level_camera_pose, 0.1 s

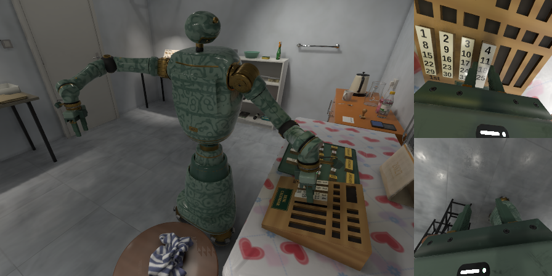R -631 445 890, 0 100 0, -1 0 100, 55. L 372 532 529, 23 97 -13, -50 0 -86, 24. Base. Camera 1369, 0 48 88, 100 1 0
R342611473500600500499500600055 L593633382523597487450500414024 B500500500

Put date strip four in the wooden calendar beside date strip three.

L593634382523597487450500414014
